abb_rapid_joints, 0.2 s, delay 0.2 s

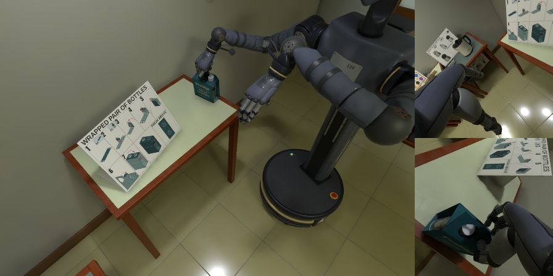R joints -13 51 36 107 59 -82 -35, 408 -551 153, -1 -29 -96, 93 36 -12, 17, tips 17 25 107, 17 69 108, 6 44 71, -10 40 64, -21 40 57. L joints 106 16 -81 102 70 -97 84, 508 -24 382, 0 0 -100, -100 0 0, 96, tips 15 12 123, 21 -106 124, 4 -106 125, -13 -107 122, -28 -104 102. Torso joints 732. Base. Camera 928 425 981, -29 -56 -78, -86 51 -5
T_ROB_R: MoveAbsJ [-13.3,50.7,36.3,107.1,59.2,-82.4,-34.8], vmax, fine, tool0;
T_ROB_R: g_MoveTo 16.7;
T_ROB_R: Set_thumb [16.7,24.6,107.0];
T_ROB_R: Set_index [17.4,69.1,108.3];
T_ROB_R: Set_middle [6.0,43.5,71.1];
T_ROB_R: Set_ring [-9.5,40.2,63.8];
T_ROB_R: Set_little [-21.3,40.0,57.1];
T_ROB_L: MoveAbsJ [105.6,15.8,-81.2,102.3,70.4,-96.7,83.7], vmax, fine, tool0;
T_ROB_L: g_MoveTo 96.0;
T_ROB_L: Set_thumb [15.1,12.0,123.1];
T_ROB_L: Set_index [21.1,-105.7,124.2];
T_ROB_L: Set_middle [4.0,-106.2,125.3];
T_ROB_L: Set_ring [-12.5,-106.9,121.6];
T_ROB_L: Set_little [-28.1,-104.5,102.2];
Set_torso [731.8];
Set_base [0.0,0.0,0.0];

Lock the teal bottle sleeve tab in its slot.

T_ROB_R: MoveAbsJ [-4.2,59.6,19.4,102.5,56.6,-87.2,-27.9], vmax, fine, tool0;
T_ROB_R: g_MoveTo 30.2;
T_ROB_R: Set_thumb [14.5,13.9,106.9];
T_ROB_R: Set_index [15.7,77.0,107.9];
T_ROB_R: Set_middle [6.1,43.5,73.6];
T_ROB_R: Set_ring [-9.5,40.3,64.8];
T_ROB_R: Set_little [-21.2,40.0,58.8];
T_ROB_L: MoveAbsJ [105.6,15.8,-81.3,102.2,70.4,-96.7,83.7], vmax, fine, tool0;
Set_base [-0.1,0.0,0.0];
